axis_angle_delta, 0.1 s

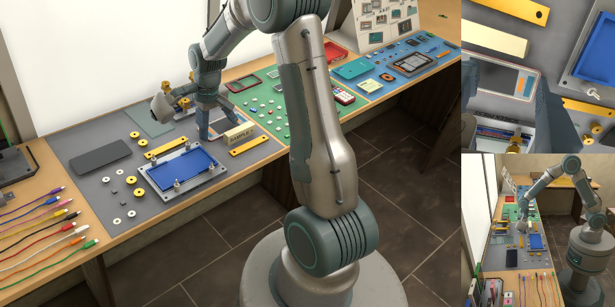R 452 -285 14, 0 0 -100, 40 91 0, 90. Base. Camera 22 474 760, 30 -67 -68, -88 -47 6

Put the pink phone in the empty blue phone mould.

position: -0.2 -0.7 0.1; rotation: -0.84 -0.03 0.54 0.1
